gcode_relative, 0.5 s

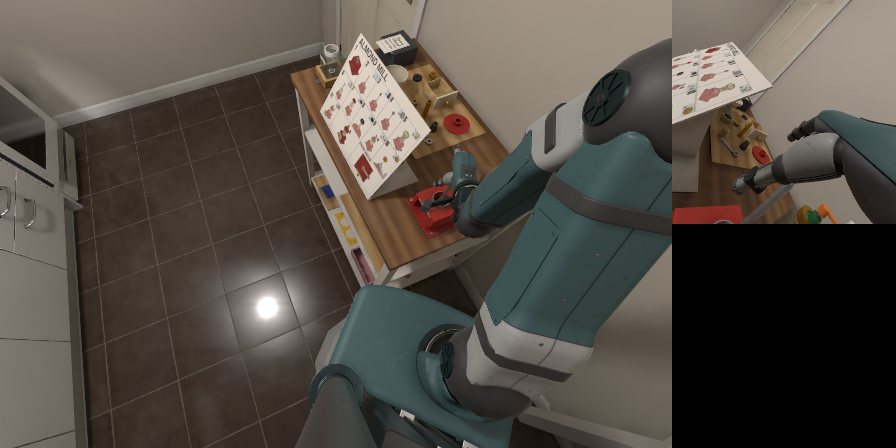R 518 96 1051, 47 8 -88, 87 15 47, 54, tips 44 11 126, 16 109 122, 5 51 96. Base. Head 24 66. Camera -4 197 1695, 37 16 -91, 40 -92 0

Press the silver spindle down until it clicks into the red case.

G91 G1 X3.4 Y0.9 Z5.5 A0.4 B0.2 C-0.3 S60.8
M100 (thumb) -4.5 9.4 0.4
M100 (index) -0.2 -9.1 2.3
M100 (middle) 0.0 0.3 -2.8
M100 (base) 0.1 0.0 0.0
